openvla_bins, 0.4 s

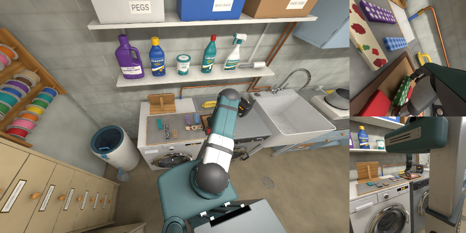R 344 76 1104, 40 52 76, -12 -79 60, 51, tips 15 2 125, 15 92 126, 7 43 69. Base. Camera 958, 0 -61 -79

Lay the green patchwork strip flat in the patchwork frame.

128 130 132 128 128 128 96 128 128 128 128 128 128 128 129 127 128 128 128
